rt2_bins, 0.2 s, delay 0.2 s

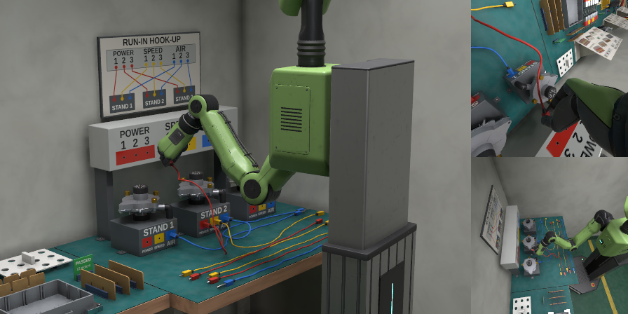R 610 -141 256, 63 -49 -61, 23 86 -45, 0, tips 18 37 124, 16 59 124, 7 45 63, -10 43 56. Base. Camera -822 1491 733, 58 -79 -21, -81 -59 -1

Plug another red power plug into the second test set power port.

0 128 128 128 128 128 128 255 128 128 128 128 128 128 128 128 128 128 128 128 128 128 128
